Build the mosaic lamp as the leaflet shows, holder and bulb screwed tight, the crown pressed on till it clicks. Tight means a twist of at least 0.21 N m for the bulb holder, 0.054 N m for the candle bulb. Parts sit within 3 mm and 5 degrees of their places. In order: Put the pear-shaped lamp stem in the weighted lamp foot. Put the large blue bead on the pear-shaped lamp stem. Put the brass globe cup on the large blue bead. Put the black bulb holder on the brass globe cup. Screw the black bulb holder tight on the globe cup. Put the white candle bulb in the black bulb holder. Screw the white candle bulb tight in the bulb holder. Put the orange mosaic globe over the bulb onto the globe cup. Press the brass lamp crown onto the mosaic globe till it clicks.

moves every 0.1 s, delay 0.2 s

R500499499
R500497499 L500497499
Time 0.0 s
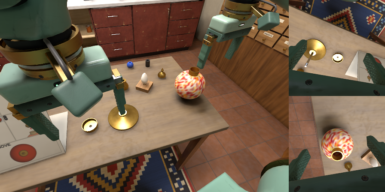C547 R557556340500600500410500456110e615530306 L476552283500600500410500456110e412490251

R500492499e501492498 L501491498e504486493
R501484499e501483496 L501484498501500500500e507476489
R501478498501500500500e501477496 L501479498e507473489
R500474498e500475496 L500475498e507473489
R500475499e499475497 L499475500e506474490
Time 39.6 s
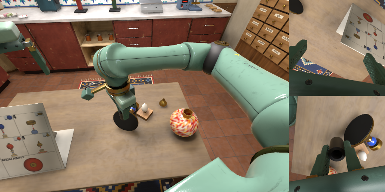C547 R484594317499600500441499581027e555547335 L418556319500600500410500456110e395502251

R500499499
B500500499
B500498491
B500495477
B500493462
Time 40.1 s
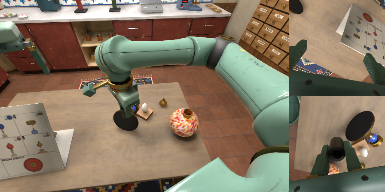C547 R485592317500600500441500581027e556545335 L418556319500600500410500456110e395502251

B500490449
B499488439
B499487434
B500487432
B500488435
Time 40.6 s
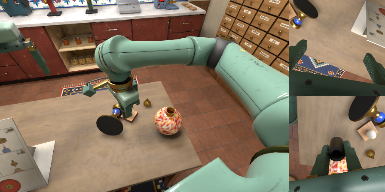C547 R485592317500600500441500581027e556545335 L418556319500600500410500456110e396502251

B499489443
B499491455
B500494469
B500497485
hold
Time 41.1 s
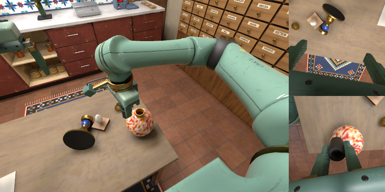C547 R485592317500600500441500581027e555545335 L418556319500600500410500456110e395502251

hold
hold
hold
hold
hold
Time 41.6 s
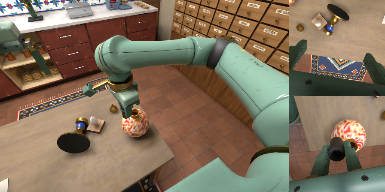C547 R485592317500600500441500581027e556545335 L418556319500600500410500456110e395502251

L501512505500518500460
L502524510500536500460
L502531510499543500460
L501533508500545500484
L501534506500546500500
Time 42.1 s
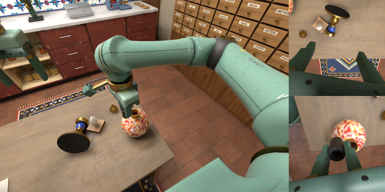C547 R485592317500600500441500581027e556545335 L418561321500600500402500481070e395508254

L501534505500546500500
L502535505500547500500
L501535505500546500500
L501535504501546501500
L501534504501546501500
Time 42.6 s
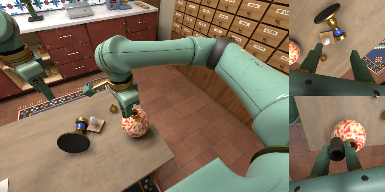C547 R485592317500600500441500581027e556545335 L419580325499600498422501563054e393527259

L501534505501546501500
L501534505501546501500
L501535505501546501500
L501535505501546501500
L501534505501546501500
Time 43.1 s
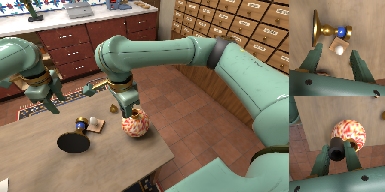C547 R485592317500600500441500581027e556545335 L419599328497600500499500600054e395545261

L501534505501547500500e507524498
L501534505502547500500
L502534505502546501500
L502533505502544501500
L501530504502541500500
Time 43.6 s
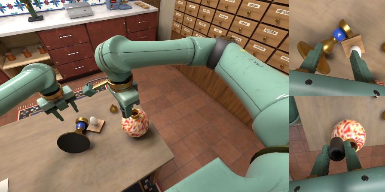C547 R485592317500600500441500581027e556545335 L419618331498600502576500565054e399560261

L500518502502525500500
hold
L501499501501501500500
hold
hold
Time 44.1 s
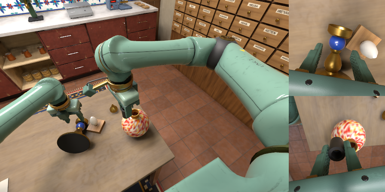C547 R485592317500600500441500581027e556545335 L420631333499600505599500514054e403568260

hold
hold
L500499499
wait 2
L501509499500499500500
L501519498500498500500
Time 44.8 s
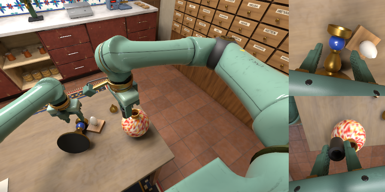C547 R485592317500600500441500581027e556545335 L420630333499600505599500514054e403568260

L501524498
L501525499
L500525499
L500521500
L500512500
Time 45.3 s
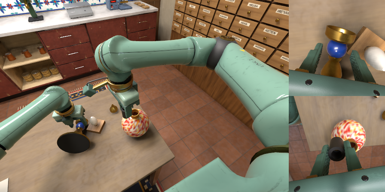C547 R485592317500600500441500581027e556545335 L420643332499600505599500516054e407573260

hold
hold
hold
L500500499500500500484
hold
hold
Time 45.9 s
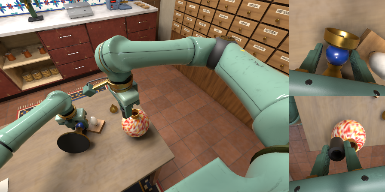C547 R485592317500600500441500581027e556545335 L420646332499600505599500516054e408574260

hold
hold
L500499500500500500495
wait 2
L501494499505500501500
L501489497509500502500
L501486494512500502500
L501484493515500502500
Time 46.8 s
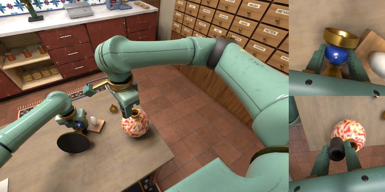C547 R485592317500600500441500581027e556545335 L420646332498600508599500516041e407575259

L501483491516500502500
L501483489517500502500e476500471
L502483488517500502500
L502484486517500502500
L502485485517500503500
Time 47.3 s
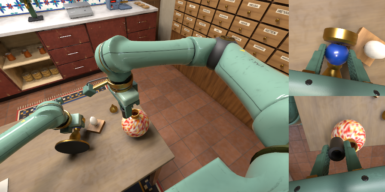C547 R485592317500600500441500581027e556545335 L420638329494593537599500516041e393576244

L503487485516500503500
L503488484514500502500
L503488482513500502500
L503490480512500502500
L503492481511500502500
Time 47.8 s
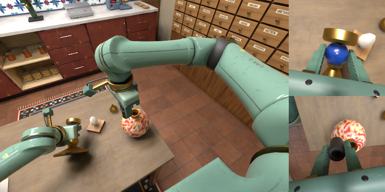C547 R485592317500600500441500581027e556545335 L422629322490576564599500516041e386579228

L501496489506500501500
L500500497
hold
hold
L500499493506499501500
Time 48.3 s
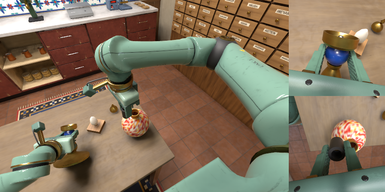C547 R485592317500600500441500581027e556545335 L423625314488565575599500516041e384581218

L502497484511499502500
L502497479512500502500
L502499479512500502500
L502502481511500503500
L502503482511499503500
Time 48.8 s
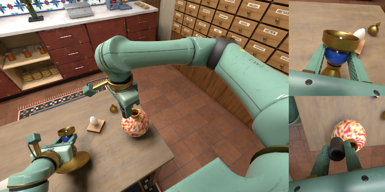C547 R485592317500600500441500581027e556545335 L424623308487554583599500516041e384583210

L501505482511499502500
L501506484510500502500
L501507486509500502500
L500507487509499502500
L500507489508499502500
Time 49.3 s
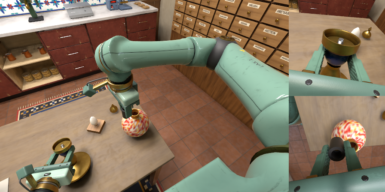C547 R485592317500600500441500581027e556545335 L426623297485533593599500516041e386585196

L500507492507499502500
L499506495506499502500
L499505497505499501500
L499504496504500501500
L499503495
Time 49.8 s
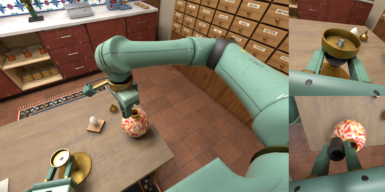C547 R485592317500600500441500581027e556545335 L427626290484518597599500516041e389588190

hold
hold
L499504496499499500540
L499504496499499500540
L500501497500500500540
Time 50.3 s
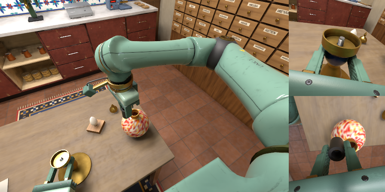C547 R485592317500600500441500581027e556545335 L427626289485514598599500516041e390588189

L500500500500500500529
hold
L500500500
hold
hold
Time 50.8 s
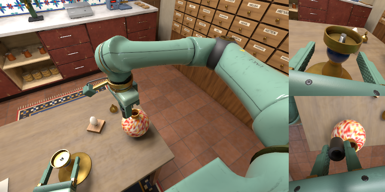C547 R485592317500600500441500581027e556545335 L427627288484514598599500516084e390588188

hold
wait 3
L501480493e492490497
L502461489
L499451495
L494448505
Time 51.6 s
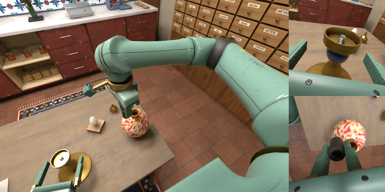C547 R485592317500600500441500581027e556545335 L427624287484514598599500516110e389587188

L482454517500499500500
L471464525499498500500
L464469529498497500500
L462471530498497500500
L462472530498497500500
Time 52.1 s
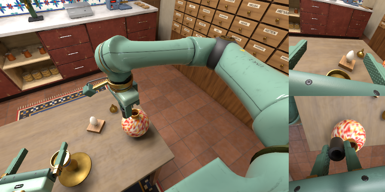C547 R485592317500600500441500581027e556545335 L420600292482516597598500518110e381575188

L462473530
L461473530499498499500
L462473529498497499500
L461472530498497500500
L462473530498497500500
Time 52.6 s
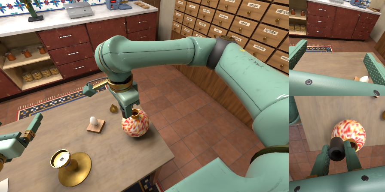C547 R485592317500600500441500581027e556545335 L399585309478519596597500522110e375565195

L463473530498497499500
L463473530498497499500
L465475528498498500500
L469478524498498500500
L481486514
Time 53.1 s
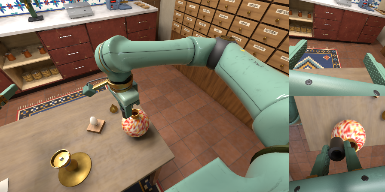C547 R485592317500600500441500581027e556545335 L378570326473523594596499528110e372558206

hold
hold
L500501499
hold
B499500507
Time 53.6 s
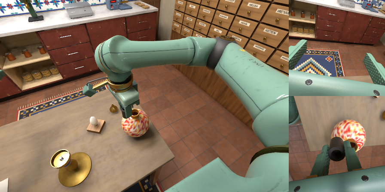C547 R485592317500600500441500581027e556545335 L369563333472525593596500529110e372554211

B498500519
B496500532
B494499545
B493499556
B492499563
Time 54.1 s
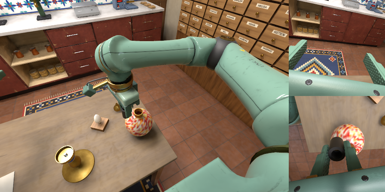C547 R485592317500600500441500581027e556545335 L369564333471525593596500530110e372555211

B491499570
B491500573
B491500574
B491499572
B492499567
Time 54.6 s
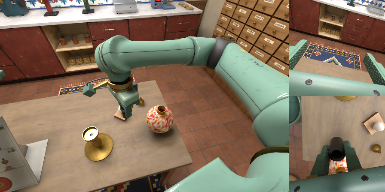C547 R485592317500600500441500581027e556545335 L369564333471525593596500529110e372555211

B493499559
B494499550
B495500538
B497500526
B499500513
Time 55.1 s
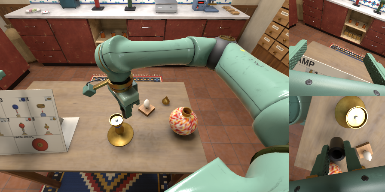C547 R485592317500600500441500581027e556545335 L369564333472525593596500529110e372555211

hold
hold
hold
hold
R499507509500503500500
